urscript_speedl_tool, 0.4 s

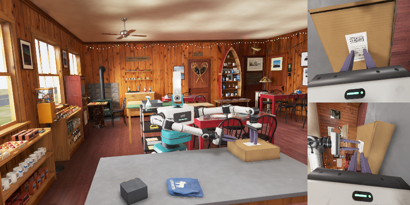R 627 531 1569, 95 26 16, -26 97 -4, 12. L 798 570 1597, 3 100 2, -15 -1 99, 36. Base. Camera 672, 0 13 99, 100 4 0

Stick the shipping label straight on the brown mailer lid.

speedl(in_tool([0.000, 0.000, 0.000, 0.00, 0.00, 0.00]), a=5) # right
rq_move(231) # right
speedl(in_tool([0.002, -0.001, 0.013, 0.00, 0.00, 0.00]), a=5) # left
rq_move(183) # left
set_base([0.000, 0.000, 0.000])
